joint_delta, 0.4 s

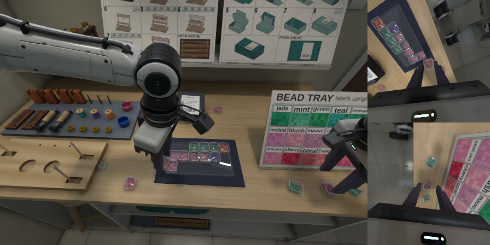R joints 119 81 -123 127 -97 92 139, 335 -399 74, -1 -20 -98, 100 -6 0, 51. L joints 108 20 -102 112 102 -84 -21, 367 60 112, 2 9 -100, -94 34 1, 34. Torso joints 273. Base. Camera 150 0 482, 69 1 -72, 1 -100 0

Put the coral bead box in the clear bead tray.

R495523494476483524542500 L453400517424443521102494 B500500500
